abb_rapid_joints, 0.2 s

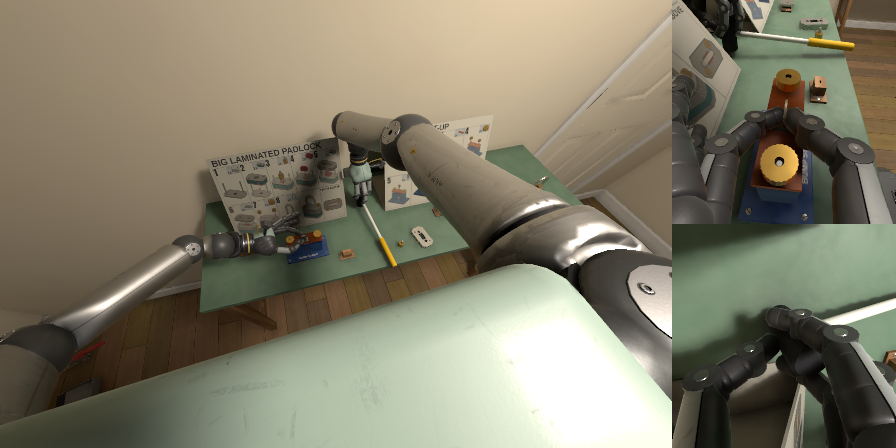R joints 81 4 -144 28 -65 46 -60, 623 -264 913, -25 -4 -97, -97 -3 25, 27, tips 0 -12 141, 23 -4 144, 0 33 148, -23 -2 144. L joints 39 41 -72 88 -30 26 119, 482 -4 953, 3 -94 -34, -100 -2 -4, 0, tips 0 9 144, 23 -78 145, 0 -5 147, -23 -77 146. Torso joints 889. Base. Head -16 58. Camera 123 -18 1600, 50 -15 -85, -28 -96 0
T_ROB_R: MoveAbsJ [80.8,4.4,-143.9,27.7,-65.3,46.4,-60.2], vmax, fine, tool0;
T_ROB_R: g_MoveTo 27.1;
T_ROB_R: Set_thumb [0.0,-12.0,140.9];
T_ROB_R: Set_index [23.0,-4.4,144.2];
T_ROB_R: Set_middle [0.0,32.7,148.2];
T_ROB_R: Set_ring [-23.0,-1.7,143.8];
T_ROB_L: MoveAbsJ [39.0,41.3,-72.2,87.9,-30.2,25.8,119.1], vmax, fine, tool0;
T_ROB_L: g_MoveTo 0.0;
T_ROB_L: Set_thumb [0.0,8.7,144.3];
T_ROB_L: Set_index [23.0,-78.0,145.3];
T_ROB_L: Set_middle [0.0,-5.5,146.8];
T_ROB_L: Set_ring [-23.0,-77.1,145.9];
Set_torso [888.7];
Set_base [0.0,0.0,0.0];
Set_head [-16.4,58.5];

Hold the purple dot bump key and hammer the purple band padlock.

T_ROB_R: MoveAbsJ [81.2,4.9,-142.8,28.7,-66.0,45.4,-60.4], vmax, fine, tool0;
T_ROB_R: g_MoveTo 11.7;
T_ROB_R: Set_thumb [0.0,2.4,133.4];
T_ROB_R: Set_index [23.0,-3.4,145.2];
T_ROB_R: Set_middle [0.0,7.7,141.2];
T_ROB_R: Set_ring [-23.0,-3.4,142.9];
T_ROB_L: MoveAbsJ [39.0,41.2,-72.2,88.0,-30.2,25.6,119.1], vmax, fine, tool0;
T_ROB_L: Set_thumb [0.0,0.2,140.8];
T_ROB_L: Set_index [23.0,-77.8,145.4];
T_ROB_L: Set_middle [0.0,10.9,138.5];
T_ROB_L: Set_ring [-23.0,-76.8,145.9];
Set_base [0.0,-0.1,0.0];
Set_head [-16.2,58.4];
